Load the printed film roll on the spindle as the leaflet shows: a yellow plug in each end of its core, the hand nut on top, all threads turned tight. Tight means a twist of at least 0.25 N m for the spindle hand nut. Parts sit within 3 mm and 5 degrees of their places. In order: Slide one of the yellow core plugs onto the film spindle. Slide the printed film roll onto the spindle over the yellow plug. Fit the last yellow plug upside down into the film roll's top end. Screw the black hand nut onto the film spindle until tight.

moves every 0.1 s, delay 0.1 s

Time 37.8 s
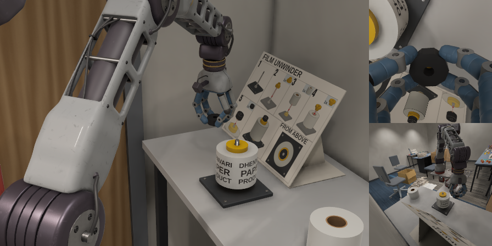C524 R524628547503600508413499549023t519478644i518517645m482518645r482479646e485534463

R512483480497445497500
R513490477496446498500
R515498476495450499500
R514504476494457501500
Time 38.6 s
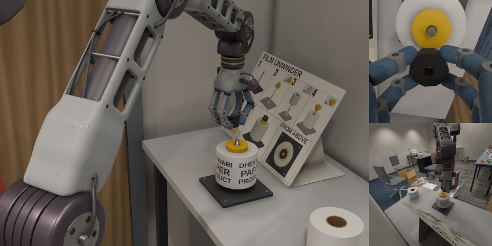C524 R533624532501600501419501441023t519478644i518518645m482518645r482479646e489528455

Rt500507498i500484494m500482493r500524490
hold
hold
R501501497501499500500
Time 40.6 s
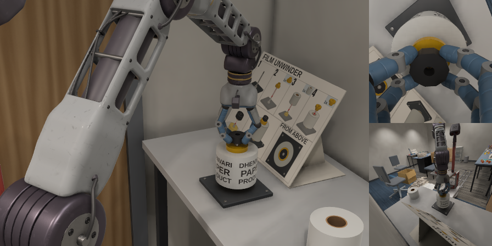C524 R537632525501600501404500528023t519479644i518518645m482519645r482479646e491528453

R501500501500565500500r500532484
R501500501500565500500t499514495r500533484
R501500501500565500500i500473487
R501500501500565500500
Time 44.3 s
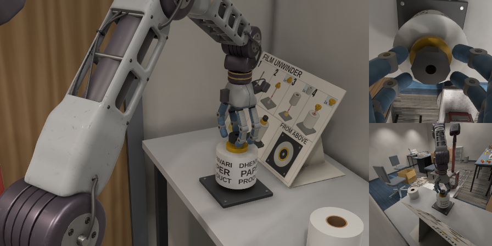C524 R537632525501600500557500418049t519468646i518533647m482532647r482468647e492528453

R501498500500435500500
R500499500500435500500
R500499500500435501500
R500500500500435501500
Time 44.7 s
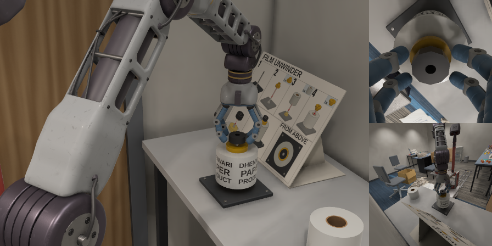C524 R537631525501600500600499494048t518468647i518532647m482532647r482468647e491528453

R501500500500435500500
R500500500500435500500
R500500500500435500500
R500500500500435500500
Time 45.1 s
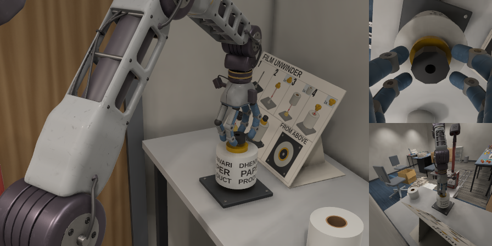C524 R537631525501600500567499574048t518468647i518532647m482531647r482468647e491528453

R500500500500435500500
R500500500500435500500
R500500500500435501500
R500500500500435500500
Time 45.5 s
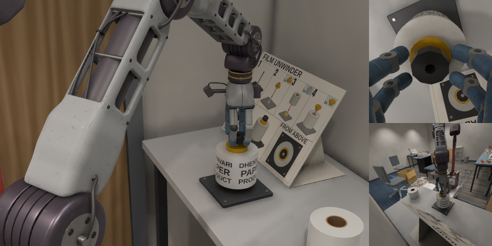C524 R537631525501600501495499600048t518468647i518532647m482531647r482468647e491528453

R500500500500436500500
R499500500500436500500
R500500500500435500500
R500500500500435500500
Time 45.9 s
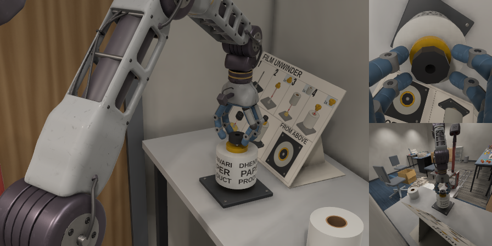C524 R537631525500600501413500550048t518468647i518532647m482531647r482468647e492528453

R500500500500435500500
R500500500500435500500
R500500500500435500500
R500500500500448500500
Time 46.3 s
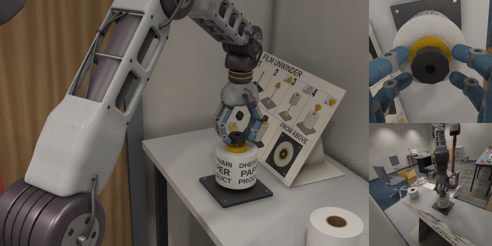C524 R537631525500600501407500463048t518468647i518532647m482531647r482468647e492528453

R500500500500472500500
hold
hold
hold
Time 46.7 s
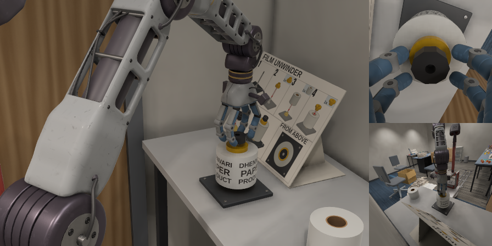C524 R537631525500600500426500432048t518468647i518532647m482531647r482468647e492528453

R500500500500504500500t500503500i500496500m500496500r500504500
R500500500500507500500t500507500i500493500m500493500r500507500
R500500500500508500500t500510500i500490500m500495500r500505500
R500500500500508500500t500505500i500495500m500495500r500505500
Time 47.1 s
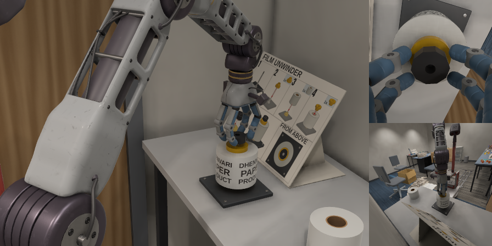C524 R537631525500600500423500436042t518471647i518529647m482529647r482471647e492528453

R500500500500508500500t500504500i500495500m500495500r500505500
R500500500500509500500t500506498i500491497m500489497r500511497
R500500500500516500500t500515494i500479492m500479492r500522492
R500500500500525500500t500512496i500483494m500483494r500517494
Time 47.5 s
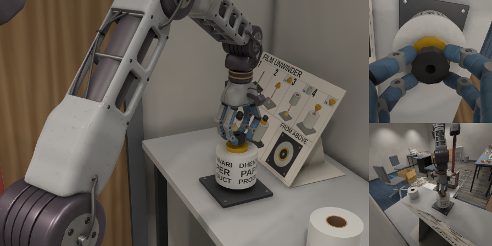C524 R537631525500600500415500447028t518478646i518521646m482522646r482478646e492528453

R500499500500540499500t500510497i500487496m500486496r500513496
R500499500500552499500m500487496r500512496
R500499500500558500500t500509497i500488496r500511496
R500499500500560500500t500510496i500487495m500486495r500513495
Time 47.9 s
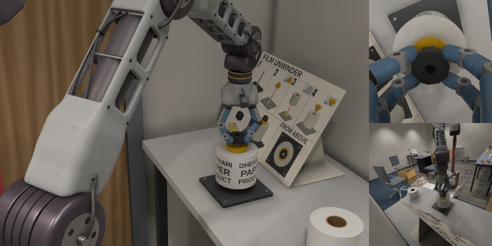C524 R537631525501600501400501503026t518479646i518520646m482521646r482479646e491528453

R500499500500560500500t500511496i500485495m500485495r500514495
R500499500500560500500t500512496i500484494m500483494r500515494
R500499500500560500500m500484494
R500499500500560500500r500515495
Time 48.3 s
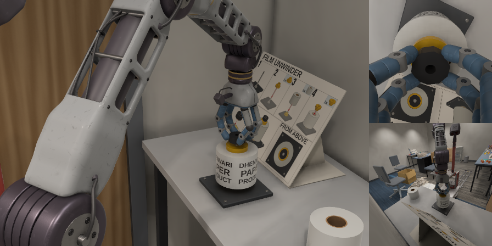C524 R537631525500600500427500568026t519479646i518520646m482521646r482480646e492528453

R500499500500560500500t500511496i500485495r500514495
R500499500500560500500
R500499500500560500500m500485495
R500499500500560500500
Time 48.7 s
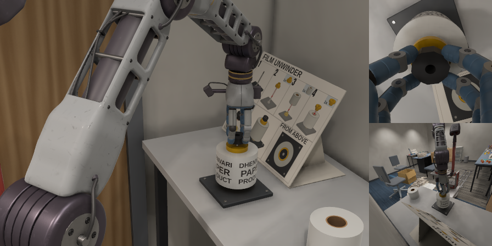C524 R537631525500600500501500600025t519479646i518520646m482521646r482480646e492528453

R500499500500560500500
R500499500500560500500
R500499500500560500500
R500499500500560500500
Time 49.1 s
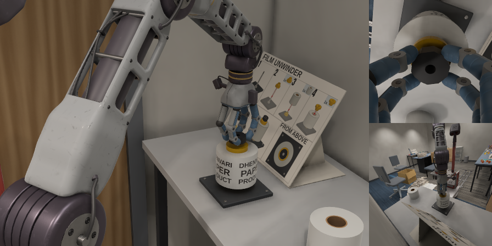C524 R537631525500600500580500559025t519479646i518520646m482521646r482480646e492528453

R500499500500560500500
R500499500500560499500
R500499500500560499500
R500499500500560500500
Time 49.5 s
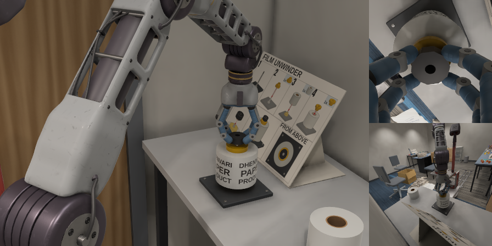C524 R537631525501600500598499481025t519479646i518520646m482521646r482480646e492528453

R500499500500560500500
R500499500500560500500t499510496i501486495m501486495r501513495
R500499500500560500500
R500499500500560500500
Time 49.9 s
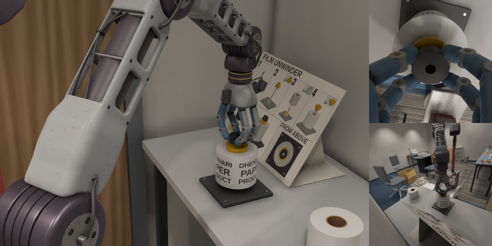C524 R537631525501600500561500421025t519479646i518520646m482521646r482480646e492528453

R500499500500560500500t500512496i501485495m501484495r501514495
R500499500500557500500i501483494m501483494r501516495
R500499500500537500500
R500499500500516500500
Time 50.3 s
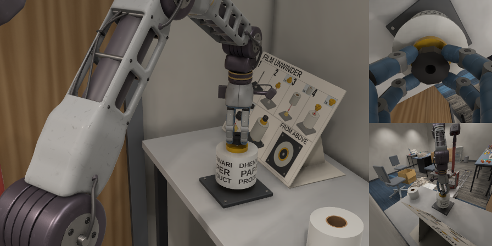C524 R537632525500600501476501403025t519479646i518520646m482521646r482480646e492528453

Rt500510497i501487496m501486496r501512496
Rt500507498i501491497m501490497r501509497
Ri501490497m501489497r501509497
Ri501491497m501491497r501508498
R500499500500499500500t499505498i501494498m501493498r501506498
R500499500500497500500t500502499i500498499m500498499r500502499
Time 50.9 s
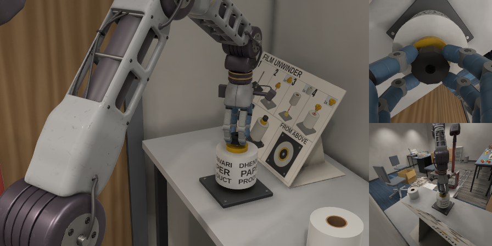C524 R537631525500600501471501404026t519479646i518521646m482521646r482479646e492528453

R500499500500494500500t500499500i500501500m500501500r500500499
R500500500500492500500r500499500
R500500500500490500500t500499500m500501500
R500500500500481500500t500499500i500501500m500501500r500499500
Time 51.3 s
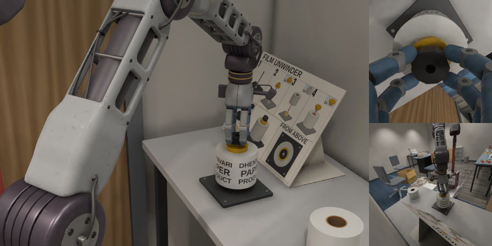C524 R537631525500600501477501403029t519478646i518522646m482523646r482478646e492528453

R500500500500469500500t500497500i500503500m500503500r500498500
R500500500500456500500t500495500i500506500m500505500r500494500
R500500500500446500500t500495500m500505500r500494500
R500500500500441500500r500496500
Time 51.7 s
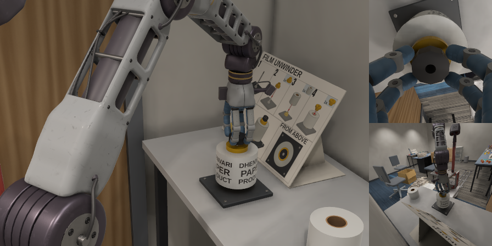C524 R537631525500600500526500403037t519474646i518526646m482526646r482474646e492528453

R500500500500440500500
R500500500500440500500
R500500500500440500500
R500500500500440500500
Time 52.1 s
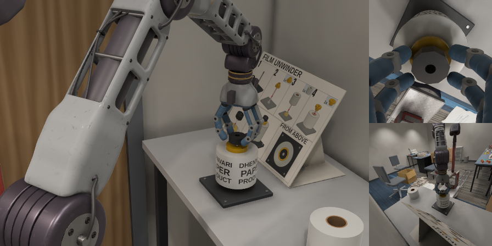C524 R537631525500600500589500454042t519471646i518529646m482528646r482471646e492528453

R500500500500440500500
R500500500500440500500
R500500500500441500500
R500500500500441501500
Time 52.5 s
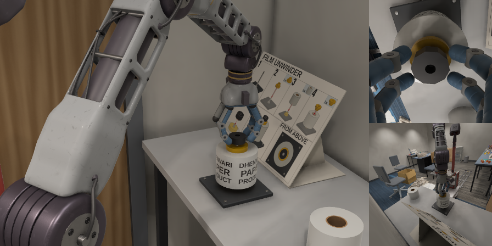C524 R537631525501600501594499534042t519471646i518529646m482529646r482471646e491528453

R500500500500440501500
R500500500500440500500
R500500500500440500500
R500500500500440500500
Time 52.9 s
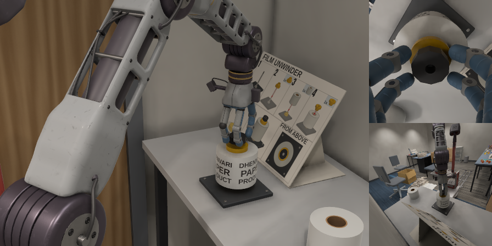C524 R537631525500600501539499592042t519471646i518529646m482529646r482471646e492528453

R500500500500440500500
R500500500500440500500
R500500500500440500500
R500500500500440500500
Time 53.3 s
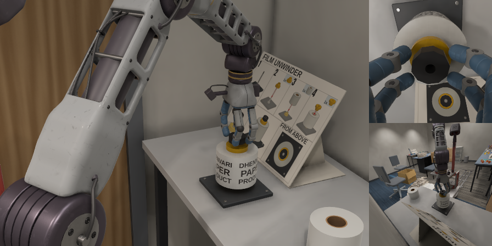C524 R537631525500600501468500595042t519471646i518529646m482529646r482471646e492528453

R500500500500440500500
R500500500500440500500
R500500500500440500500
R500500500500440500500
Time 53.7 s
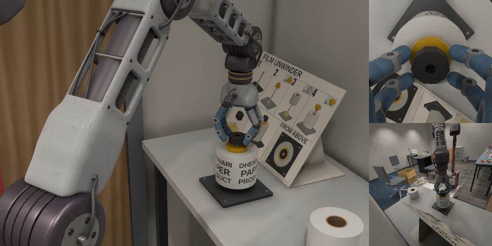C524 R537631525500600501405500531042t519471646i518529646m482529646r482471646e492528453

R500500500500440500500
R500500500500441500500
R500500500500444500500
R500500500500463500500
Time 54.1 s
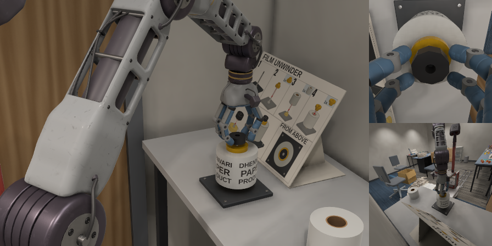C524 R537631525500600500408500460042t519471646i518529646m482529646r482471646e492528453

R500500500500484500500
hold
hold
R500500500500504500500t500501500i500499500m500499500r500501500
